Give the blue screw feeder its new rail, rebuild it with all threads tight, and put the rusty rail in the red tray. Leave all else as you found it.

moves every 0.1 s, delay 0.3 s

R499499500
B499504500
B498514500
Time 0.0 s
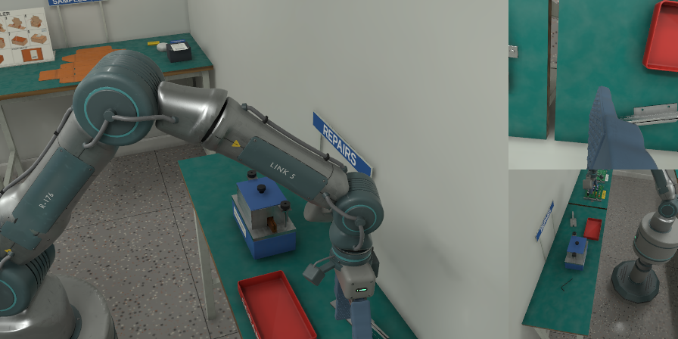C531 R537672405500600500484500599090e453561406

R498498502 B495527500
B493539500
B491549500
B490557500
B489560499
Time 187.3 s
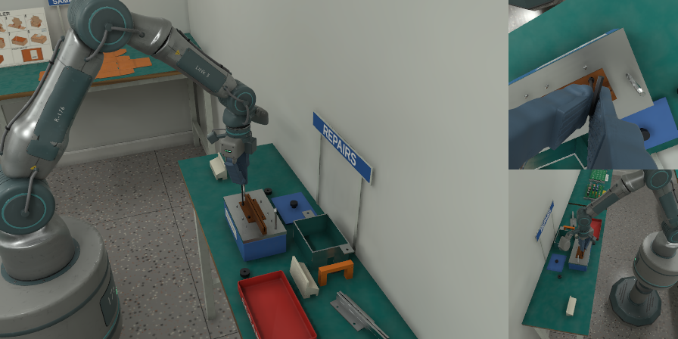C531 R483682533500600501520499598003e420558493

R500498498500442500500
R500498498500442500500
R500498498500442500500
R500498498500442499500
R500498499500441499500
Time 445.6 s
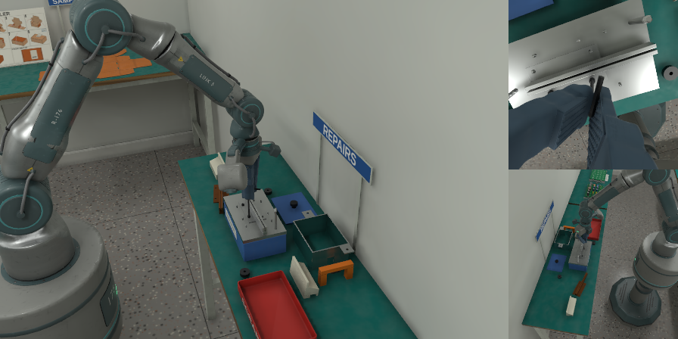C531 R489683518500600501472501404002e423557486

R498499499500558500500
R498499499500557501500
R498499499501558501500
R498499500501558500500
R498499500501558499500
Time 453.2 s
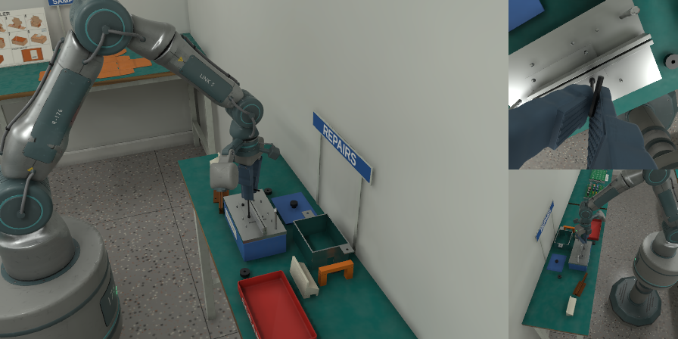C531 R489683518501600500439501421003e423557486

R498499499501558500500
R498499500501558500500
R499499500500558500500
R499499500501558500500
R499499500501558500500
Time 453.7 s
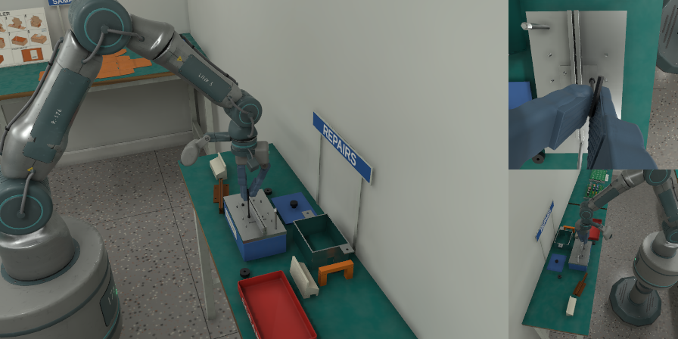C531 R488683518501600499402501520003e422557486

R499499501501558499500
R499499501500558499500
R500499501500558499500
R500499500500558499500
R500499500500558499500
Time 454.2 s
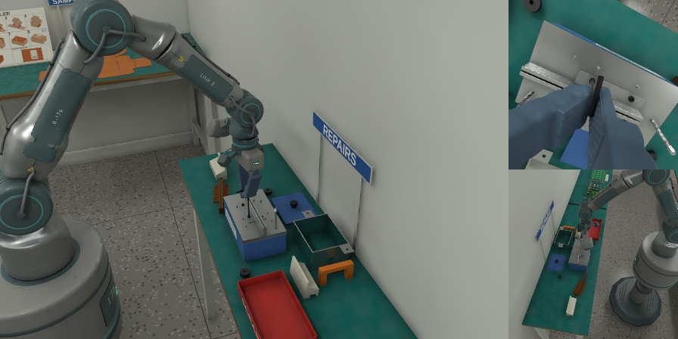C531 R488683519499600499485501599003e423557487

R500499500500558499500
R500499500500558499500
R500499499500558499500
R500499499500558499500
R501499499500558500500
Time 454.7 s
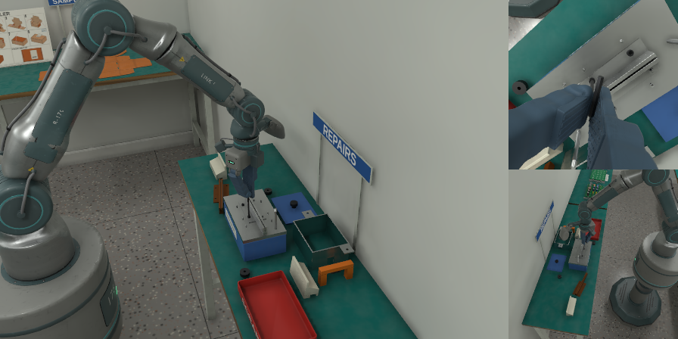C531 R488683519499600500575501567002e423557487

R501499499499558500500
R500499499499558500500
R500498498500558499500
R500498498500554499500
R500498499500534500500
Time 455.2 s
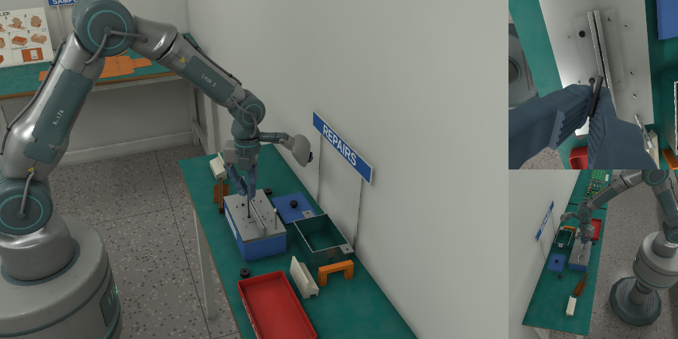C531 R489683519499600500593501463003e423557487

hold
R499498499500501500500
hold
hold
R499497499500497500500
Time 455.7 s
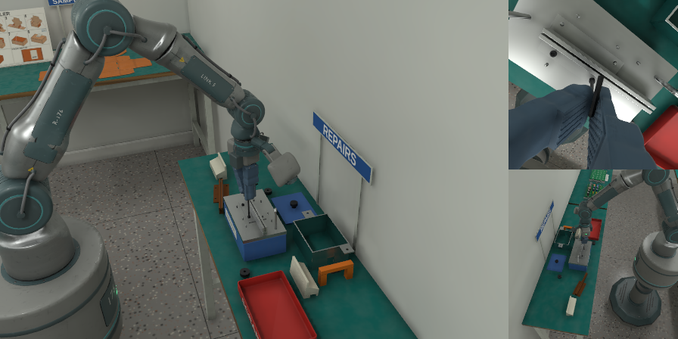C531 R489683519500600501562501422003e423557486

R499495499500494500500
R499495499500488500500
R499496500500480500500
R499498500500464500500
R498498500501450500500
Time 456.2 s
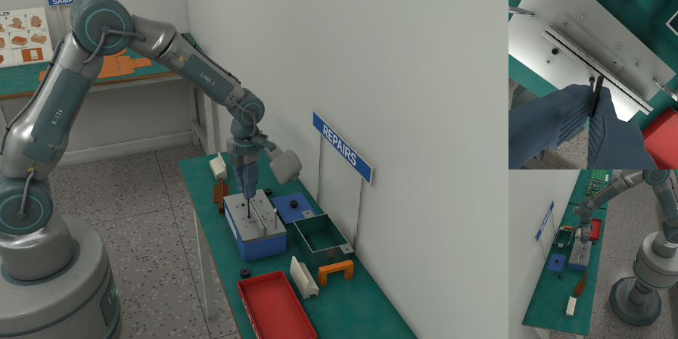C531 R489682519500600501570500428003e423557486

R498499500501443500500
R498499499501442500500
R498499499501442500500
R498498499501442500500
R498498499501442500500
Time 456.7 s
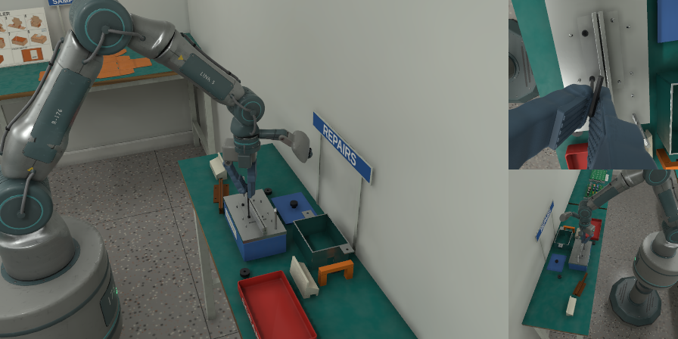C531 R489682519499600500599501511003e423557486

R498499499500441500500
R498499499500441500500
R498499498501442501500
R499498498501442501500
R499498498500441500500
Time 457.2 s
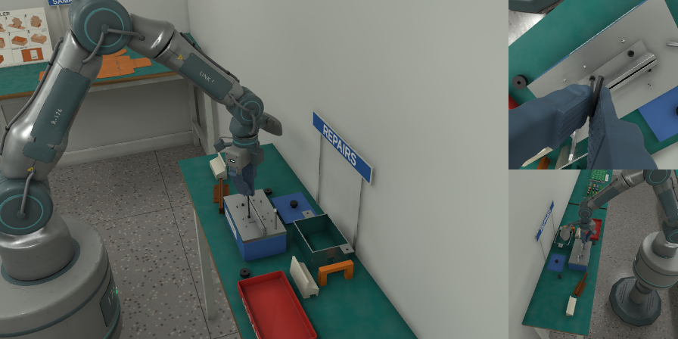C531 R488682519500600499523501597003e422557486

R499499498500441500500
R499499498500442500500
R500499498500442500500
R500498498500441500500
R500498498500441500500
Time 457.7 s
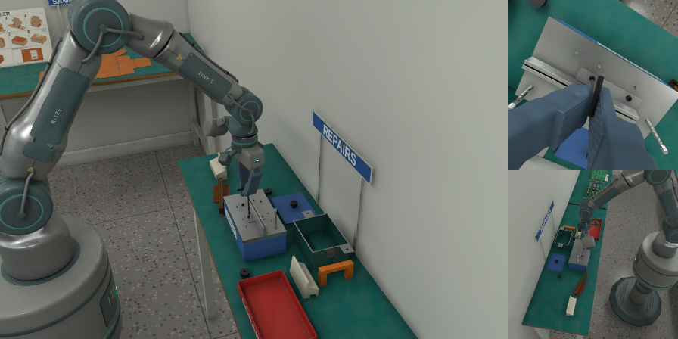C531 R488682518500600499423501564003e422556486

R500499498500442500500
R500499498500442500500
R500499499500441500500
R501498500500441500500
R500498500500444500500
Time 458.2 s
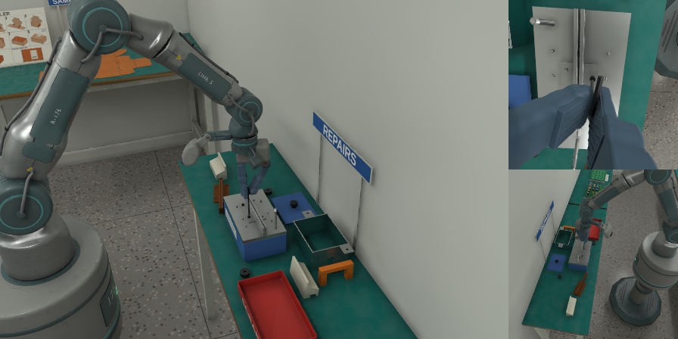C531 R488682518500600500405500469003e422556486

R500499499500455499500
R500500499500469499500
R499499499500484500500
R499499499500495500500
hold
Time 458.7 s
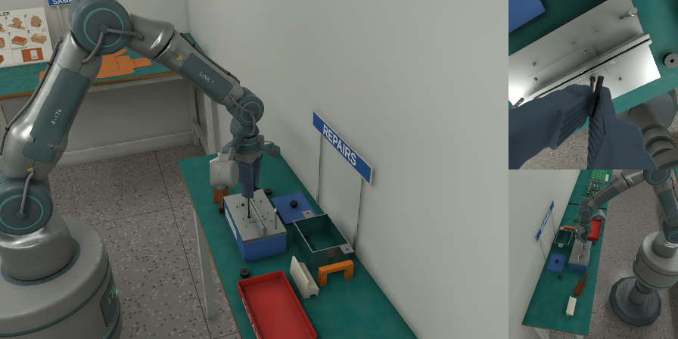C531 R489682518501600500466500406003e422557486

hold
R499500499
R499501499500499500500
hold
R499500499
R499501499
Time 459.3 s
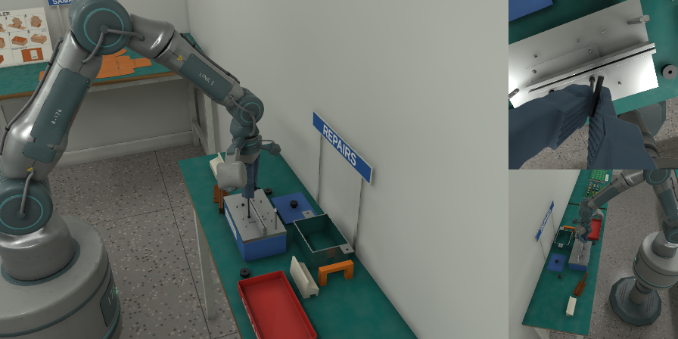C531 R489682518500600500471500404003e422557486

hold
R499500499
hold
hold
hold
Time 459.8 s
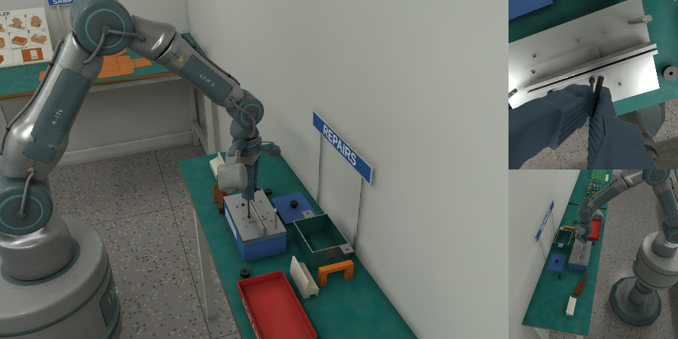C531 R489683518500600500472500404003e423557486

R499499499500524500500
R498499499500549500500
R498499499500557500500
R498499499500557500500
R498499499501557500500
R498499499501557500500
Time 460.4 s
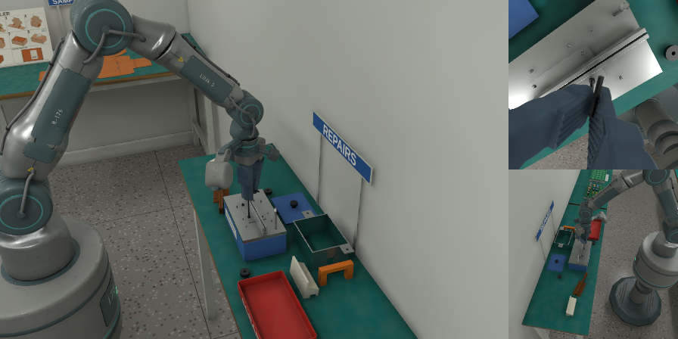C531 R489683518501600500424501436003e423557486

R498499500501558500500
R499499500500558500500
R499499500500557500500
R499499500501557500500
R499499500501557499500
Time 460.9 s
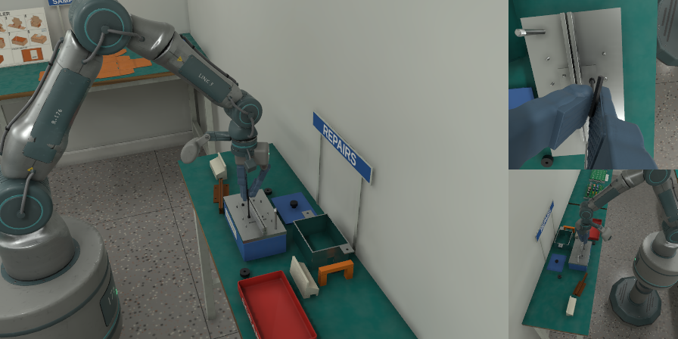C531 R488683518501600499404501528003e423557487

R499499501500557499500
R499499501500558499500
R500499500500558499500
R500499500500557499500
R500499500500557499500
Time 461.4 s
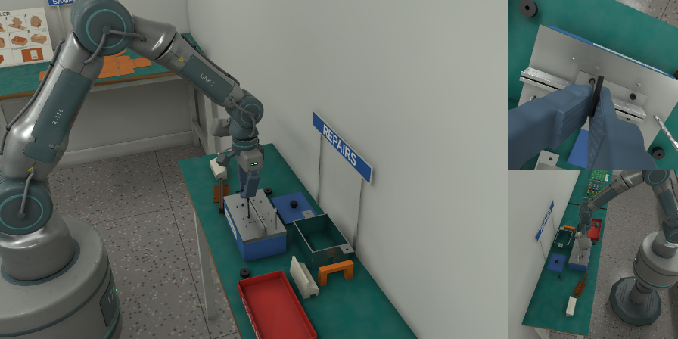C531 R488683519499600499481501598003e423557487

R500499500500557499500
R501499499500557499500
R501499499500558500500
R501499499499558500500
R500499499499557499500
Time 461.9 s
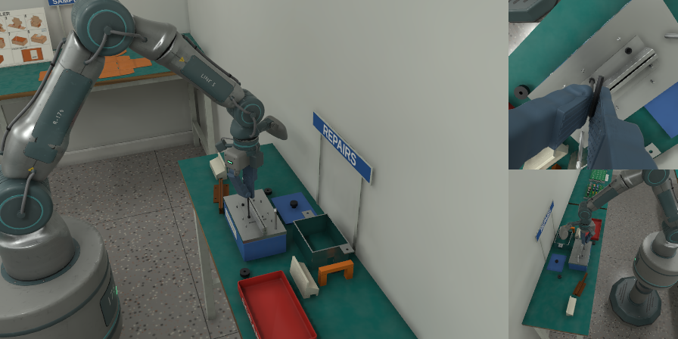C531 R488683519499600500579501562002e423557487

R500499498499557499500
R500499498500557500500
R500499498500553500500
R499499499499533500500
R499499499
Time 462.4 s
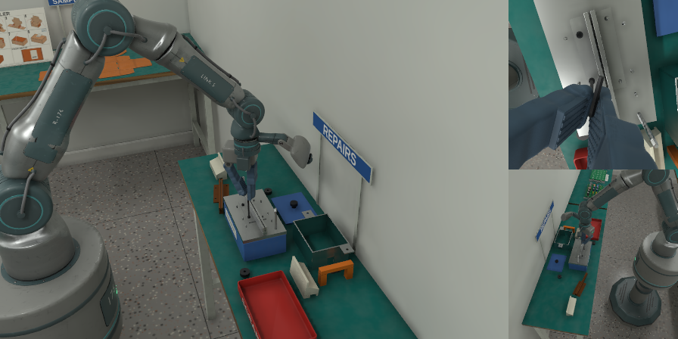C531 R489683519500600501586501449002e423557486

R499499499500501500500
hold
R499498499
R499496499500498500500
R499494499500494500500
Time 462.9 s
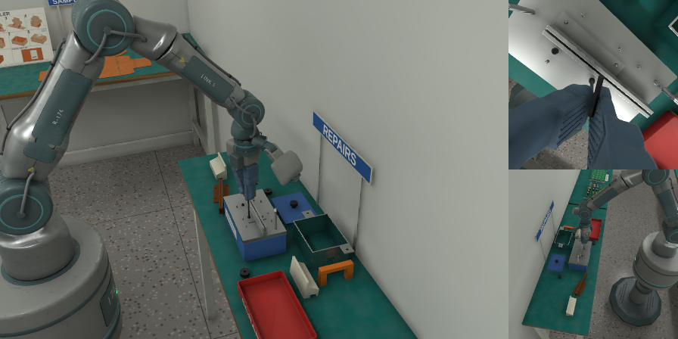C531 R489684519500600501567501426002e423557486

R499495499500488500500
R499496500500481500500
R499498500500467500500
R498499500500454500500
R498499500501448500500
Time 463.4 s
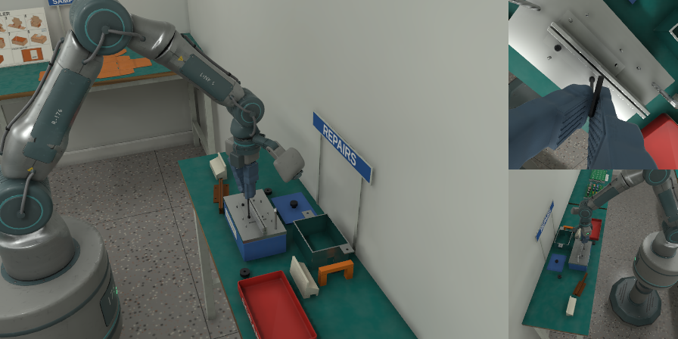C531 R489682519500600501577500436002e423557486

R498498500501448500500
R498498499501448500500
R498499499501447500500
R498499499501447500500
R498499499501448500500
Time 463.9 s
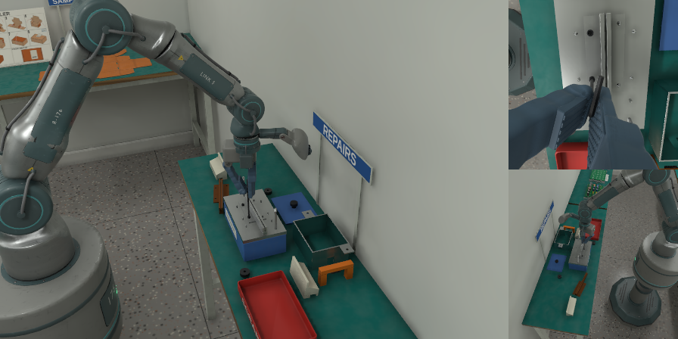C531 R489682519499600500598501519002e422557486

R498499498500448500500
R498499498500447500500
R498499498500447500500
R499498498500447501500
R499498498500447501500
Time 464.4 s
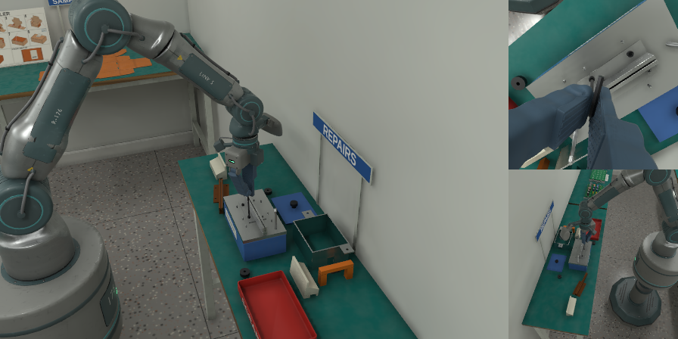C531 R488682519500600500536500593002e422557486

R499499498500449500500
R499500498500459500500
R499499498500471500500
R500499499500484500500
hold
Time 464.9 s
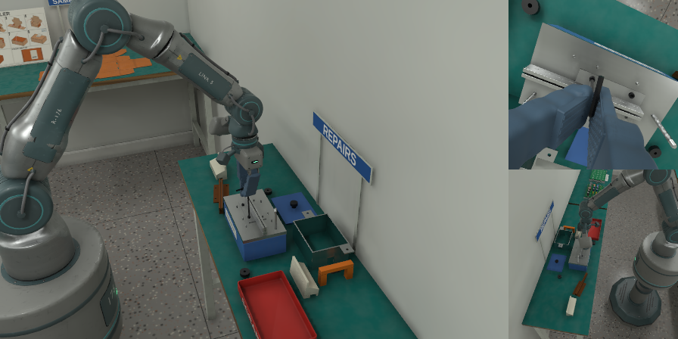C531 R488682518500600499443501582002e422556486

R499499499500499500500
hold
hold
hold
hold
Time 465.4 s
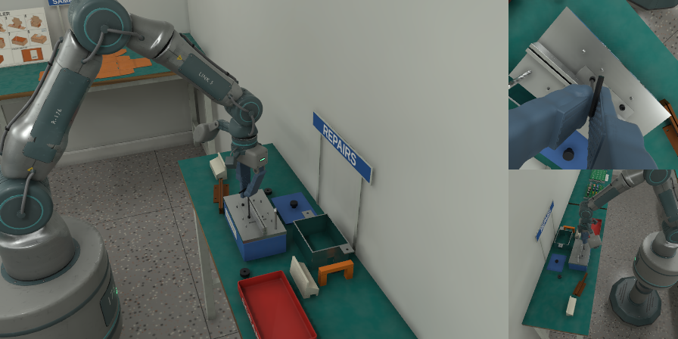C531 R488682518500600499427501568002e422556486

R499500500
hold
R499500499
R499500499
R499501499
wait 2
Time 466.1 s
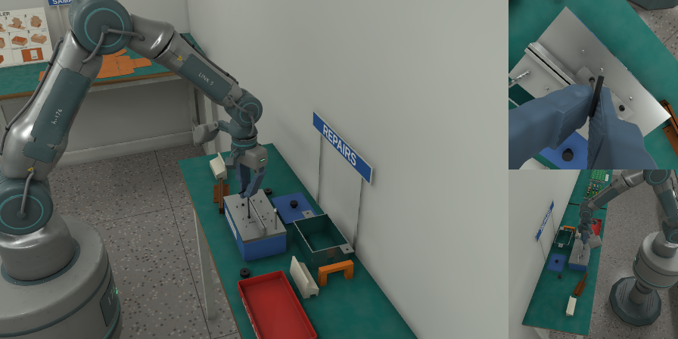C531 R488683518500600499427501569002e422557486

hold
R499499499501511500500
R499499500501522500500
R499499500500526500500
R500499500500526500500
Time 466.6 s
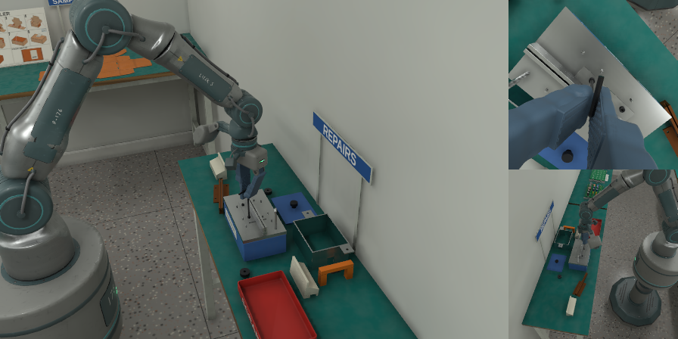C531 R488683518500600500436500576002e422557487

R499499500501525499500
R499499500501525499500
R500499500500526499500
R500499500500526500500
R500499500500526500500
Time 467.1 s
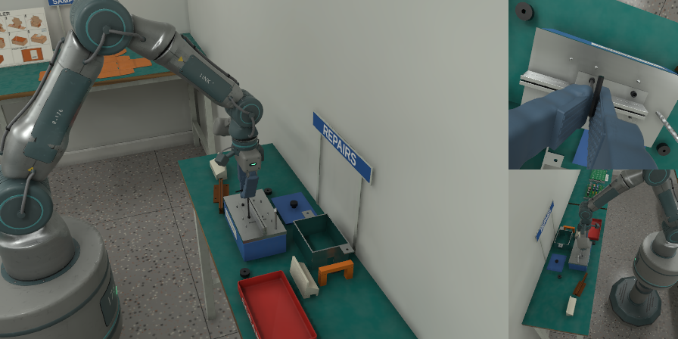C531 R488683519500600500475500597002e423557487

R500499499501526499500
R499499499501526499500
R499499500500526499500
R500499500500526500500
R500499499500526500500
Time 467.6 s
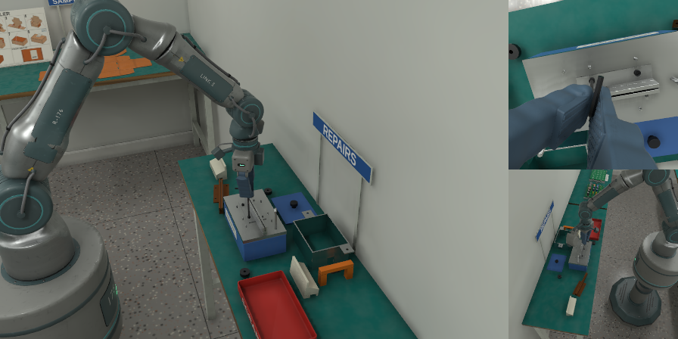C531 R488683519500600500529500596002e423557487

R500499499500526500500
R499499499499526500500
R499499499499526500500
R499499499500526500500
R499499499500526500500
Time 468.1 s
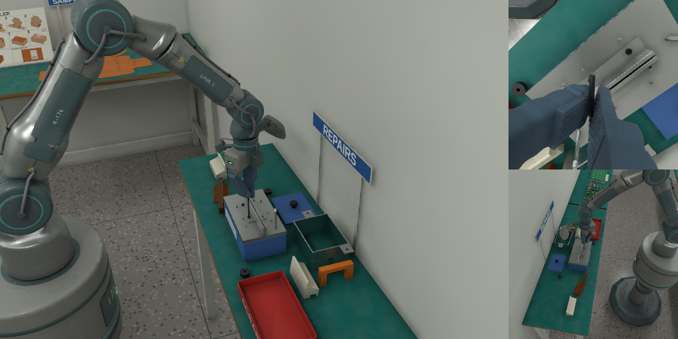C531 R488683519499600500568500574003e423557487

R499499498500525500500
R499499499500519500500
R499499499499513500500
R499499499499510501500
R499499499500510501500
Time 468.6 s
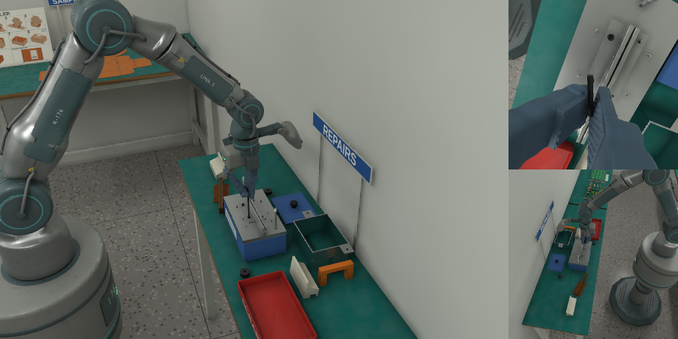C531 R489683519500600501593499537003e423557486

R499499498500510500500
R498499499500509500500
R499499499500509501500
R499499499500510501500
R499499499500510501500
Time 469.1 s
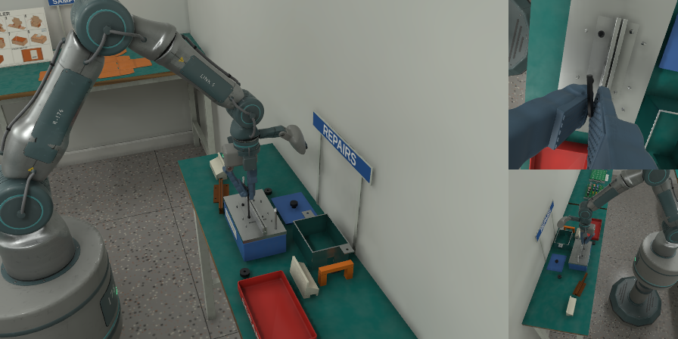C531 R489683519500600501598499521003e423557486

R498499499499510500500
R498499499499510500500
R498499499500510501500
R499499499500510501500
R499499499500500500500
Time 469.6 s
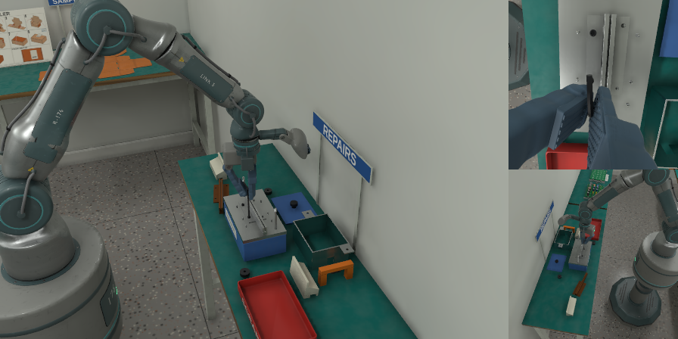C531 R489683519501600501600499505003e423557487

hold
hold
hold
hold
R499499499500499500500
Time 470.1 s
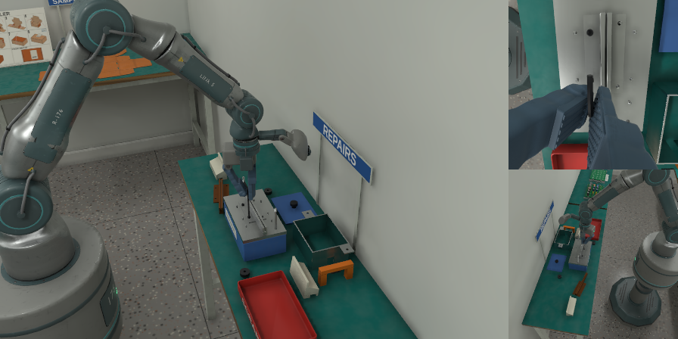C531 R489683519501600501600499502003e423557486

R498499500500493501500
R498498500500489501500
R499498500500492501500
hold
hold
R498498499500496500500
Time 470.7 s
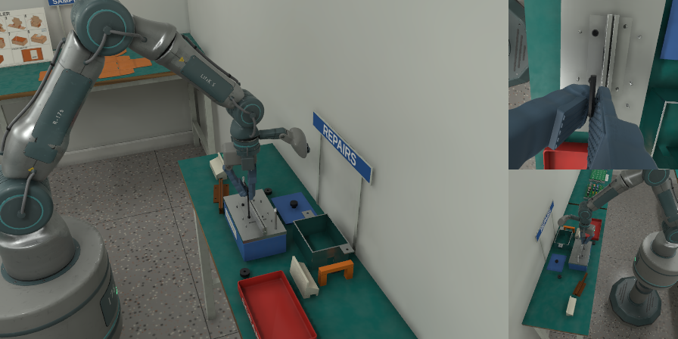C531 R489683519500600500599500514003e423557487

R498498499500493500500
R499497499501494501500
R499496499501496501500
R499495499500498500500
R498491500500498500500
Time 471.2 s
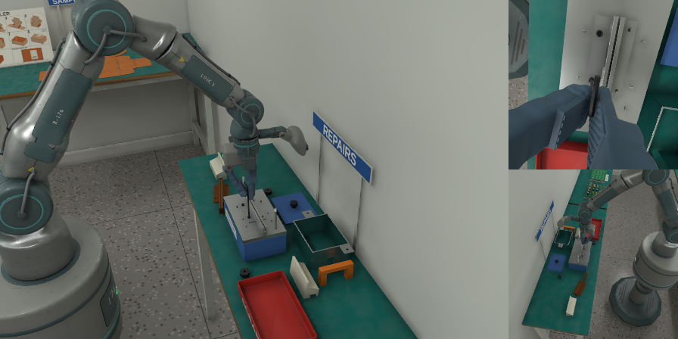C531 R489683519499600501598501522002e423557487

R498478501500493500500
R498465502500486500500
R497472503500477500500
R497488506500469500500
R497496507500465501500
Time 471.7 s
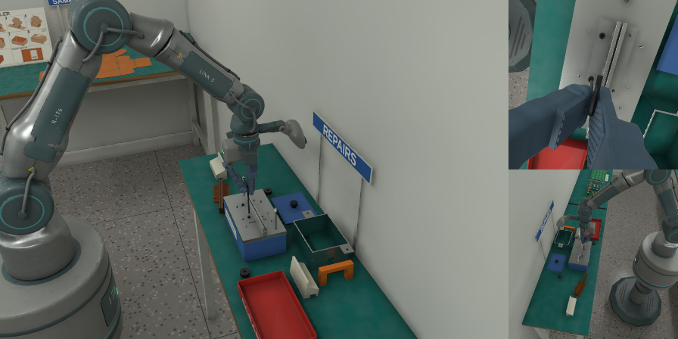C531 R488675520500600500594500534003e419554485

R497497507500464501500
R496498507501464500500
R496498507501465500500
R496498506501465500500
R496498506500465500500
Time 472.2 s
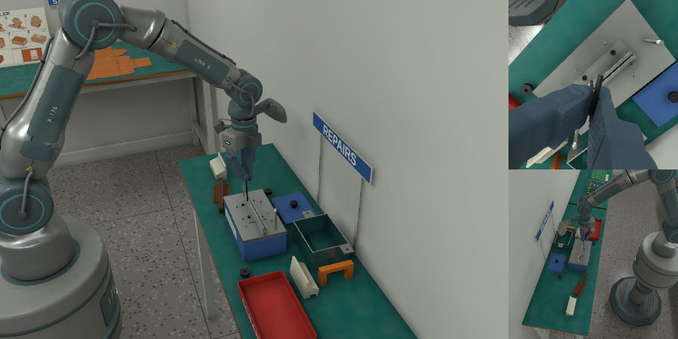C531 R487672524499600500554501584003e418554486

R496499507500465500500
R496499507500465501500
R496499507500465501500
R496499507501465500500
R496500506501464500500
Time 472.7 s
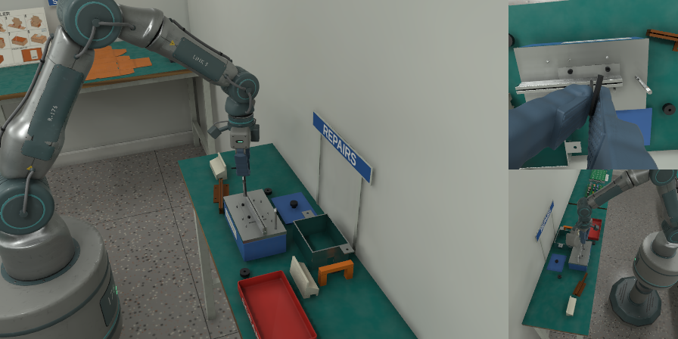C531 R485672529499600499483501599003e417554488

R496503506500465500500
R497512505500471500500
R498519504500478500500
R498514501500488500500
R498504499
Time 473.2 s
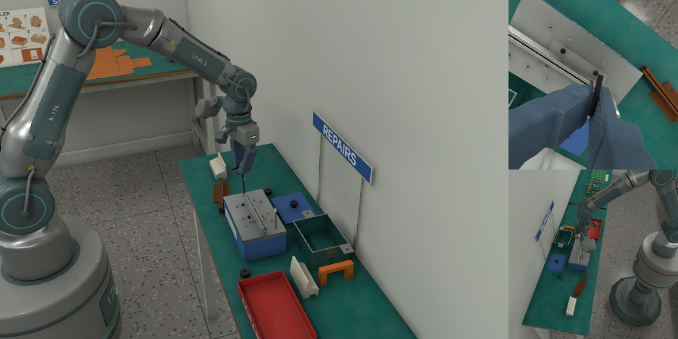C531 R484675532500600499432501574003e418556491

hold
hold
R500498499500500501500
hold
hold
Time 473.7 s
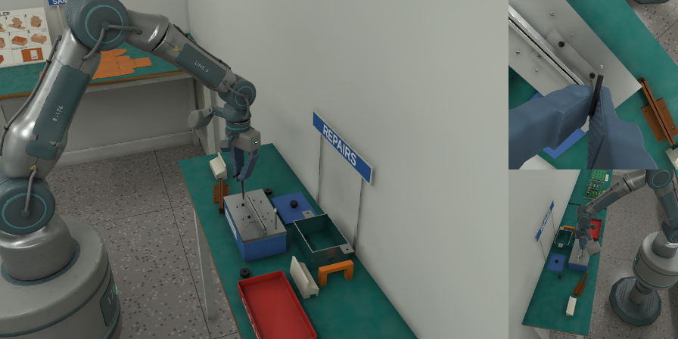C531 R483679533500600499425501566003e419557492

R499499499
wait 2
R498503498
R497507497499501500500
R497508498
R499505499500500500500
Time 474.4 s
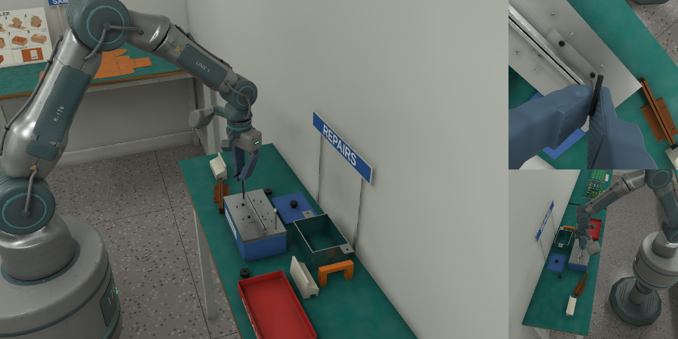C531 R483679533499600499425500566003e420557492

R499502499
hold
hold
hold
hold
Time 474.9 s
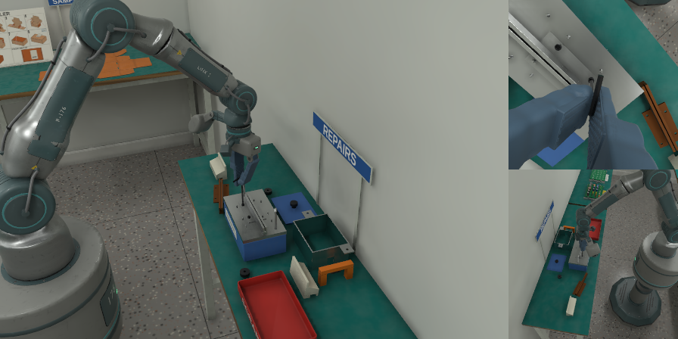C531 R483683533499600498425500566003e421558493

R500499498
hold
R500500499
R499501499
R499501499
hold
R499499499
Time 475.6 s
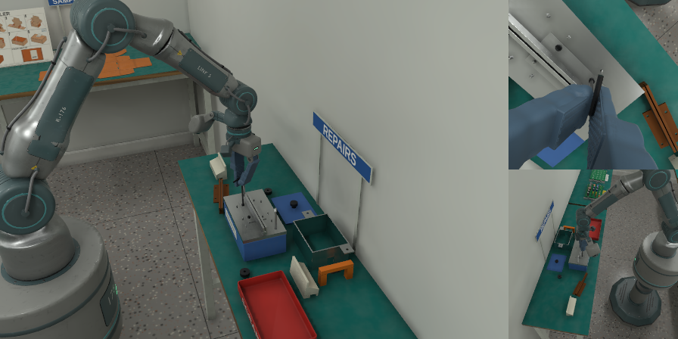C531 R483683533499600498425500566003e421559494

hold
hold
R499499499500513500500
R499500500500524500500
R499500499500518500500
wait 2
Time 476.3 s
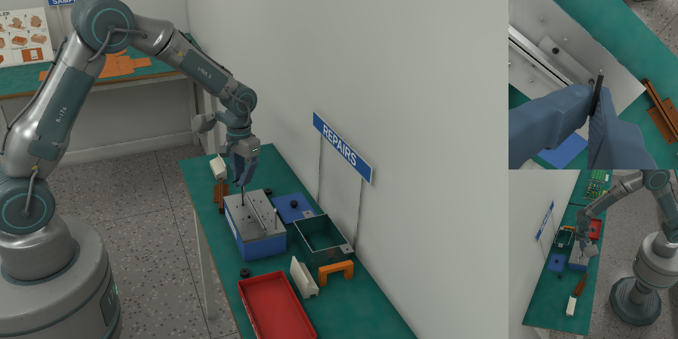C531 R483683533498600498439500579003e422559494

R499499499500511500500
R499499500500522500500
R499499500500526500500
R499499500500526499500
R499499499501526499500
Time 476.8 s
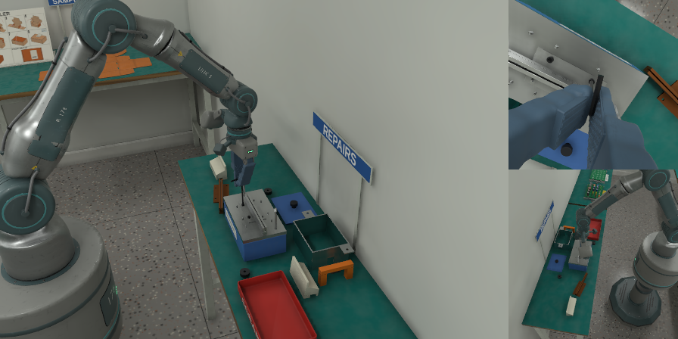C531 R483683533498600498458500591003e422559494

R500499499501525499500
R500499499500526500500
R500499500500526500500
R500499500500526499500
R500499499500526499500
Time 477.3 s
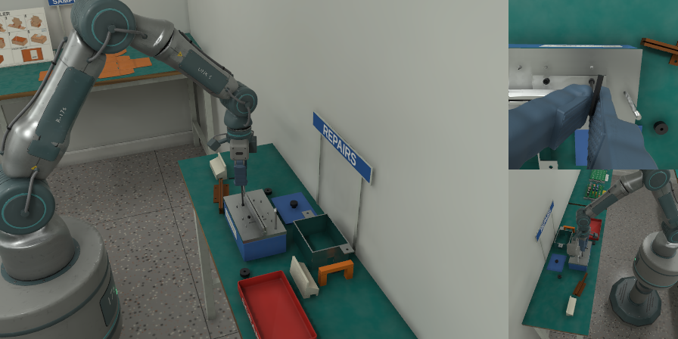C531 R483683533498600500506500600003e422559493

R500499499500525499500
R500499499500525500500
R500499500500526500500
R500499500500526499500
R499499499500526499500
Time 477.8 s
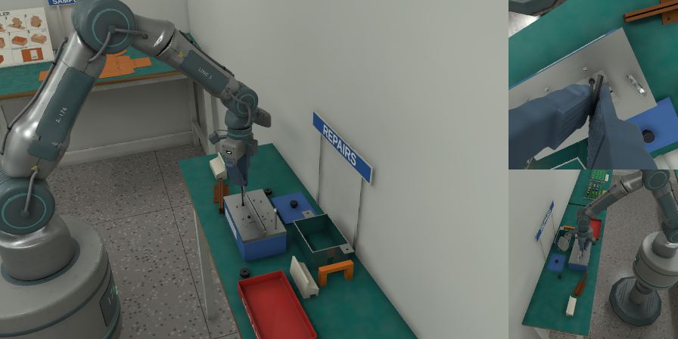C531 R483683533498600501553501585003e422559493

R500499499500526499500
R500499499500526500500
R500499499500526500500
R500499499500526499500
R500499499500526499500
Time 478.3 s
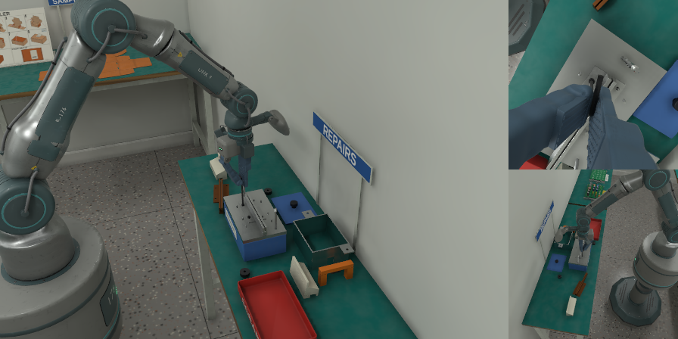C531 R484683533498600502587501549003e422559493

R500499499500526500500
R500499499500526500500
R499499499500526500500
R499499499500526500500
R499499499500526500500
